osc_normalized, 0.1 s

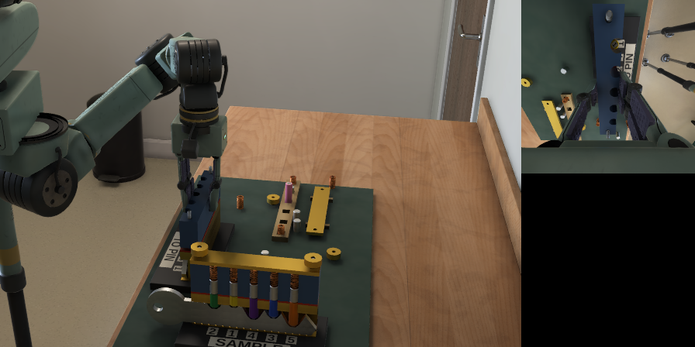R 527 -72 133, 0 0 -100, -99 15 0, 30. Base. Camera 616 -1220 744, 1 90 -44, 100 0 2

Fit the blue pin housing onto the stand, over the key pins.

[-0.002, 0.002, -0.015, 0.000, 0.000, 0.000, 0.67, 0.000, 0.000, 0.000]
